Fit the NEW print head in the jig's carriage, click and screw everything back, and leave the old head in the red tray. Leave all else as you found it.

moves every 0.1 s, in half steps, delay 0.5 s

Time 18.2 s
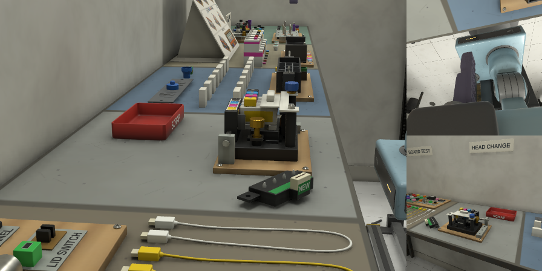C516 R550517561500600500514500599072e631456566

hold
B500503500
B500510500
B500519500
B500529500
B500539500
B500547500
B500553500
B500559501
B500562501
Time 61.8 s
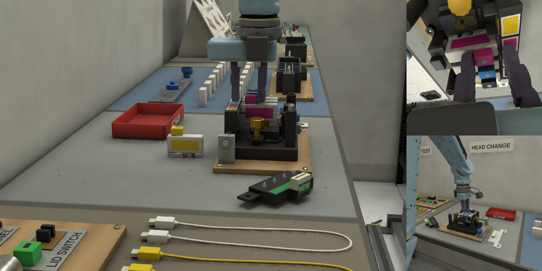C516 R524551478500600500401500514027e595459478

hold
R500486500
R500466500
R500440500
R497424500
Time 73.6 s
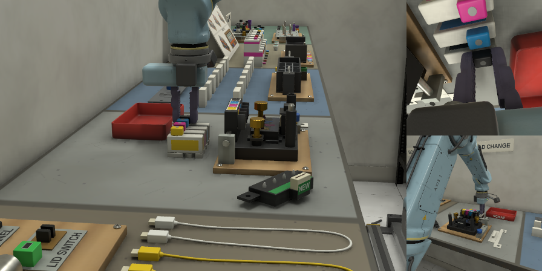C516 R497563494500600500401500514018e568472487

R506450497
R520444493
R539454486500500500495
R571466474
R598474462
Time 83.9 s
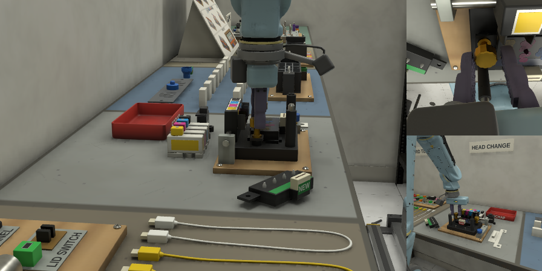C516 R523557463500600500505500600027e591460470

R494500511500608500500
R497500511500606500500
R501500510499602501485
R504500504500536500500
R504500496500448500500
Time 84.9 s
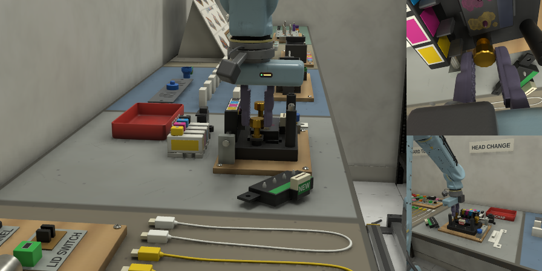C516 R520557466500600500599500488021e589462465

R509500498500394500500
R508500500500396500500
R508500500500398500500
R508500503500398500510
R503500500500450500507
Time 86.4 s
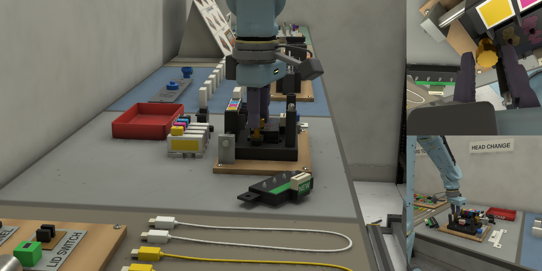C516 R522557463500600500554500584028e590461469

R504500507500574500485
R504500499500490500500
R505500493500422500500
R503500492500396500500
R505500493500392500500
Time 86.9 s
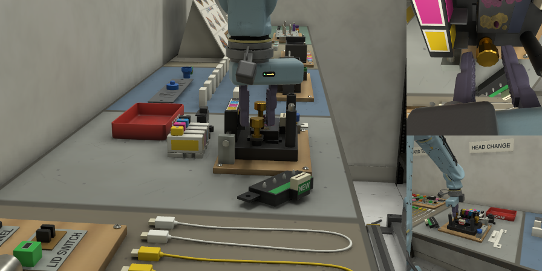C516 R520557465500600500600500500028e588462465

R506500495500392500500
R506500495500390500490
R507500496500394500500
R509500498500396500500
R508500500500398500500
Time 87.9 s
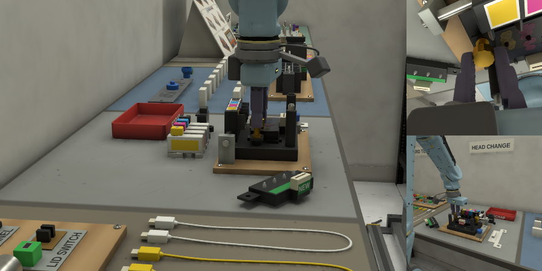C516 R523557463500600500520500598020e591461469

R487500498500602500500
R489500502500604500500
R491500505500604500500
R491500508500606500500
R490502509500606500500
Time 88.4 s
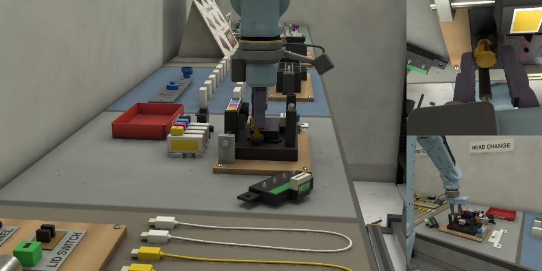C516 R523557463500600500507500600027e591461470

R492500510500606500500
R498500510500606500500
R502500511500602500485
R504500504500536500500
R504500496500450500500
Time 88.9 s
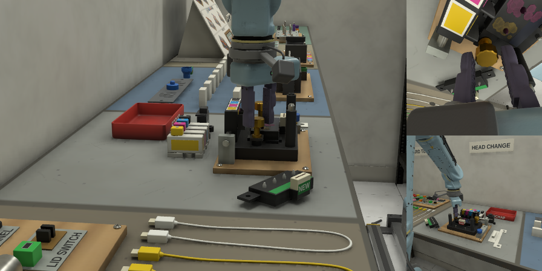C516 R520557464500600500588500548027e589461467

R503500492500402500500
R503500492500392500500
R505500493500392500500
R506500495500392500500
R507500496500392500500
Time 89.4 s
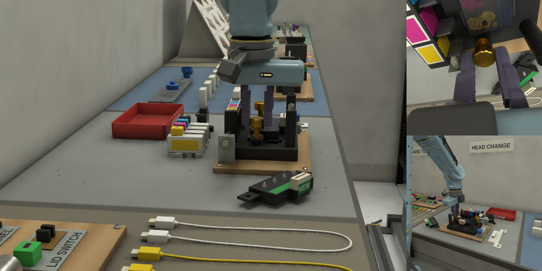C516 R520557465500600500599500487021e589462465

R509500498500396500500
R507500499500396500500
R508500500500396500500
R507500502500398500500
R506500503500428500500
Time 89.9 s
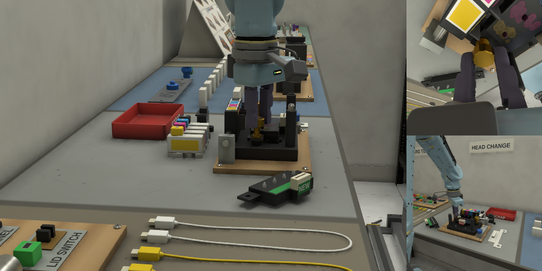C516 R522557463500600500564500577020e590461468

R501500501500468500500
hold
hold
R496500496500544500510
R490500492500586500507
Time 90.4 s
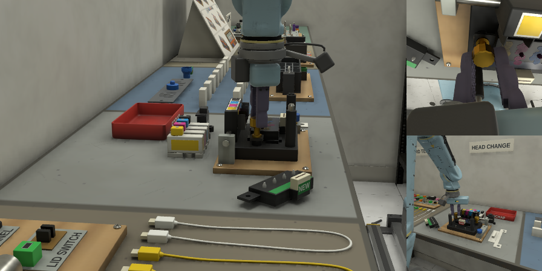C516 R524557464500600500476500597020e591460471

R489500494500602500500
R487500498500604500500
R489500502500604500500e492502483
R488500505500606500500e494502481
R490500507500608500500
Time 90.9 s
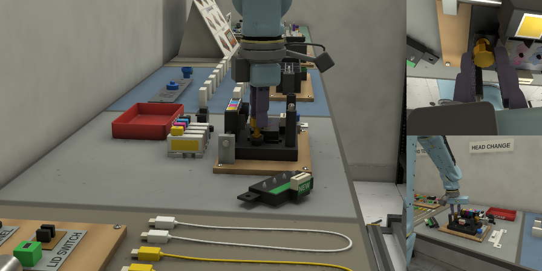C516 R524557463500600500490500600024e591460471

R492500510500608500500
R494500511500608500500
R498500510500606500500
R501500510500596500485
R506500503500526500500
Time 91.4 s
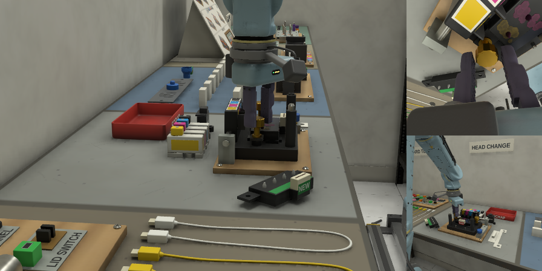C516 R521557463500600500577500564027e589461467

R504500496500444500500
R503500492500400500500
R503500492500392500500
R505500493500392500500
R506500495500392500500
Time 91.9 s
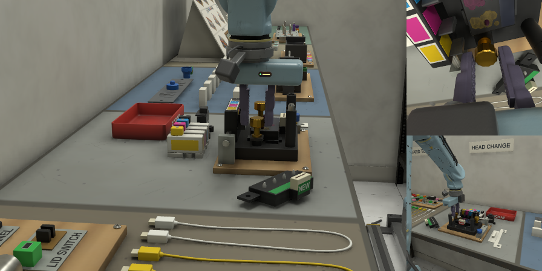C516 R520557466500600500598500478022e588462464

R507500496500392500500
R509500498500394500500
R508500500500396500500
R507500502500396500500
R508500503500398500510
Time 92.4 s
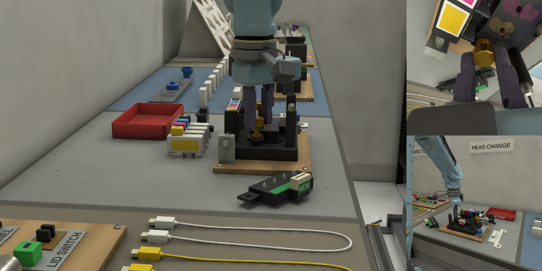C516 R522557464500600500577500564020e589461467

R503500500500458500507
R496500496500540500500
R492500494500586500500
R489500497500600500500
R487500501500604500500
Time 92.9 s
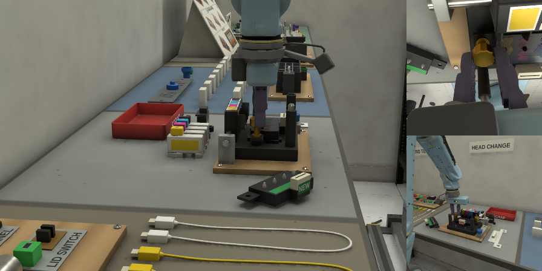C516 R524557463500600500489500599020e591460470

R487500504500606500500
R490502507500606500500
R491502508500606500500
R492500510500606500500
R497498511500606500500
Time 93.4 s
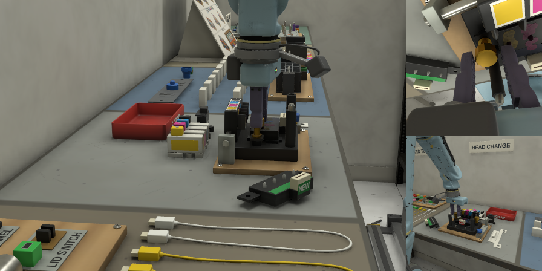C516 R522557463500600500537500593027e591461469

R501500510500606500500
R503500506500568500485
R504500499500482500500
R505500493499418501500
R505500493500394500500
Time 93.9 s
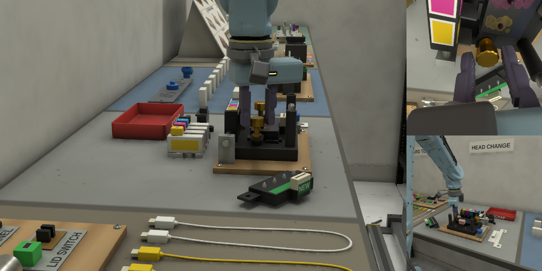C516 R520557465500600500598500519027e588462466

R505500493500390500500
R506500495500392500500
R507500496500392500500
R507500499501396501490
R507500499501396501500
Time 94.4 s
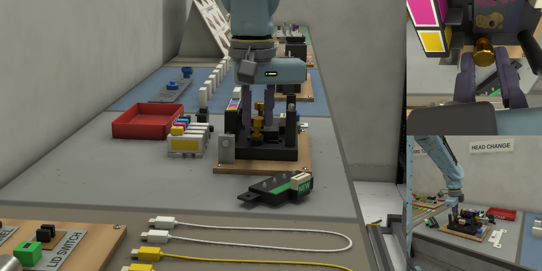C516 R521557465500600500598500518021e589461466

R507500502500396500500
R507500502500396500500
R504500502500420500510
R497500497501500501507
R492500494501570501500
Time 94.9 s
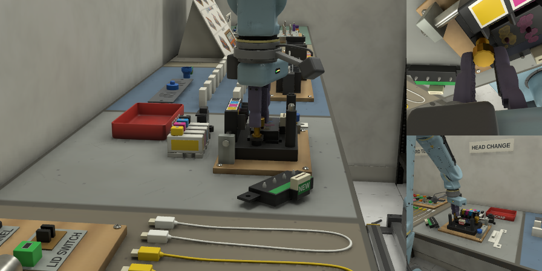C516 R523557463500600500537500593020e590461469

R490500495499598501500
R489500499499604501500e492502483
R489500502500604500500
R490500504500606500500
R491500508499608499500
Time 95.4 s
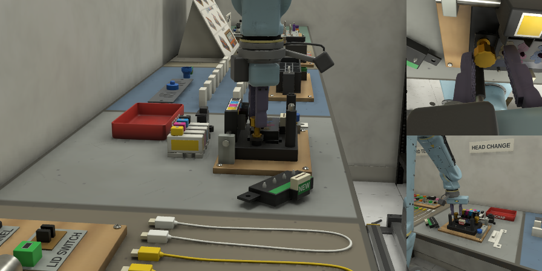C516 R524557463500600500492500600027e591460471

R492500510499606499500
R494502511500606500500
R498500510500608500500
R501500510500594500485
R503500503500518500500
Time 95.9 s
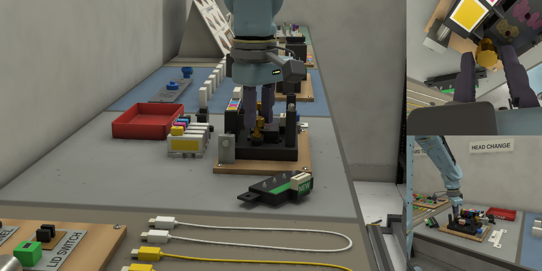C516 R521557463500600500579500562027e590461467

R505500493500436500500
R503500492500398500500
R505500493500392500500
R505500493500392500500
R506500495500394500490
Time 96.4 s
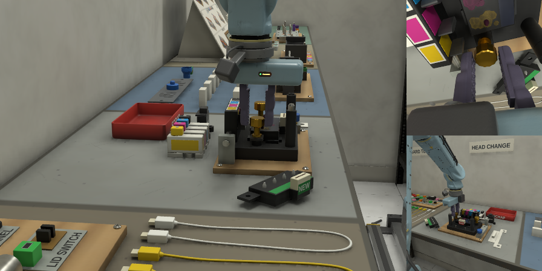C516 R520557466500600500598500478022e588461464

R507500496500392500500
R509500498500396500500
R507500499500396500500
R507500502500398500500
R507500502500404500500
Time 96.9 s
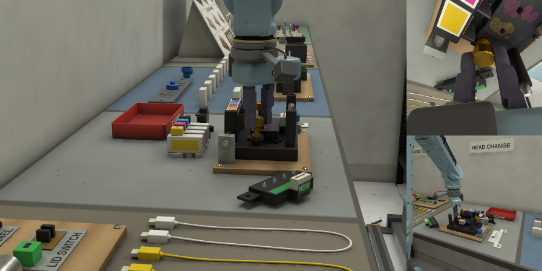C516 R522557464500600500575500566020e589461467

R504500502500436500500
R501500501500474500500
hold
hold
R496500496500544500510
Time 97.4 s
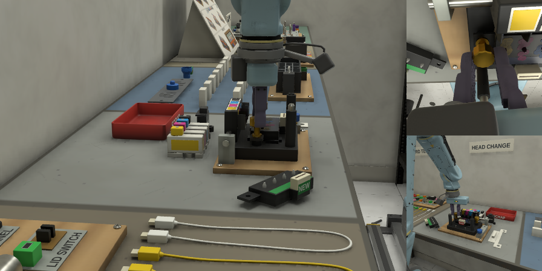C516 R524557463500600500488500599020e591460470

R490500492500586500507
R489500494500602500500
R487500498500604500500
R489500502500604500500
R488500505500604500500
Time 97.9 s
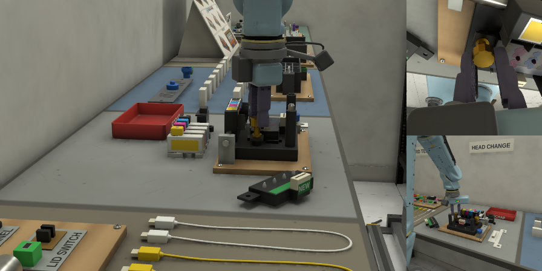C516 R524557464500600500472500596020e592460471

R491500508500606500500
R492500510500608500500
R494500511500608500500
R497500511500608500500
R501500510500598500485e504502483
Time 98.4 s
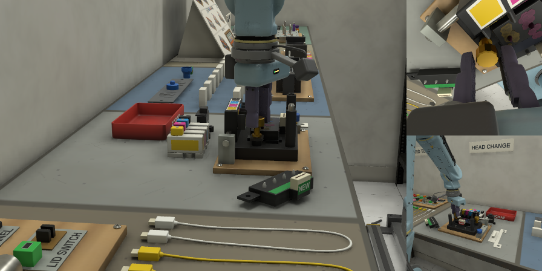C516 R521557463500600500563500578027e590461468

R504500502500526500500
R505500493500442500500
R503500492499400501500
R505500493500392500500
R505500493500392500500
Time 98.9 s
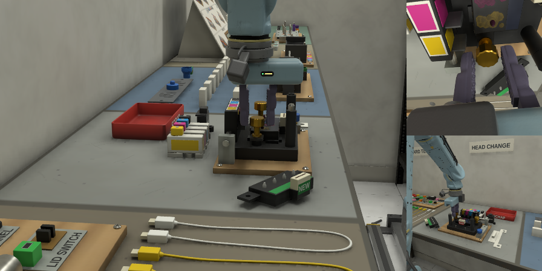C516 R520557466500600500599500489027e588461465

R506500495500392500500
R507500496500394500500
R507500499501396501500
R507500499500396500500
R507500502500396500500
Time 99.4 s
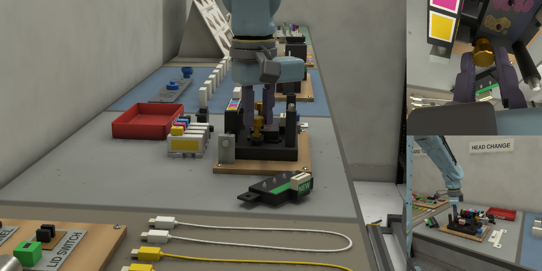C516 R521557464500600500588500547020e589461466

R507500502499400501510
R501500499499458501507
R495500494501538501500
R492500494500586500500
R489500497500600500500
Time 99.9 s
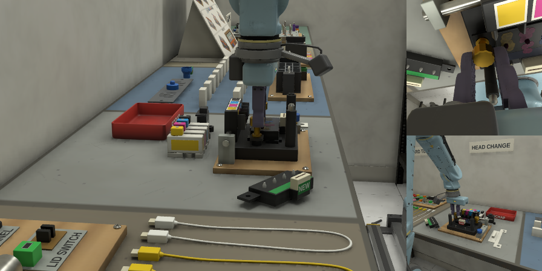C516 R524557463501600500509500600020e591461469

R487500501500604500500
R488500505500606500500
R490500507500606500500
R491500508500608500500
R492500510500608500500
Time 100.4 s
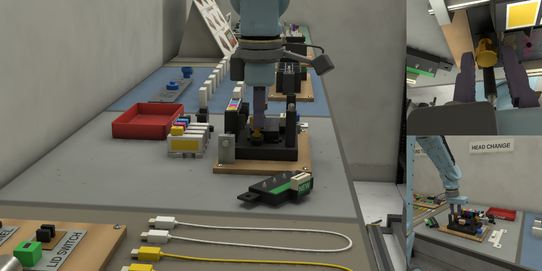C516 R523557463500600500519500598027e591460469

R497500511500606500500
R499500511500606500500
R504500507500566500485
R504500499500482500500
R503500492500418500500
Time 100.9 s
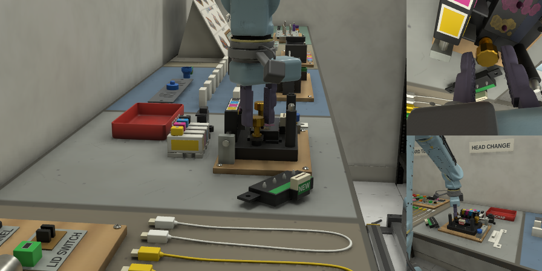C516 R520557464500600500593500537027e589461466

R503500492500394500500
R506500492500390500500
R507500493500392500500
R509500495500394500500
R507500496500394500500
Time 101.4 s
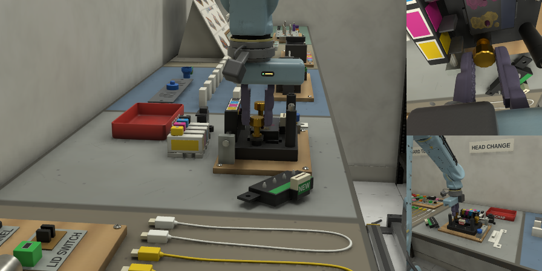C516 R520557465500600500600500498021e589461465

R509500498500394500500
R508500500500398500500
R508500503500398500500
R507500502500424500510
R499500499500498500507
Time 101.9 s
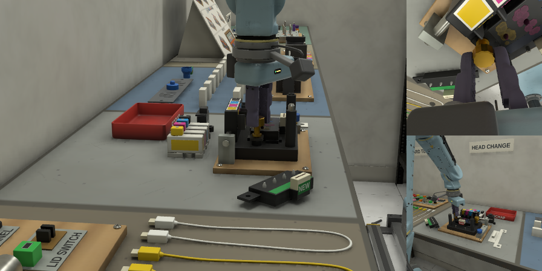C516 R522557463500600500555500584020e590461468

R492500494500566500500
R489500494500598500500
R490500498500602500500
R489500502500604500500
R488500505500606500500e491504481
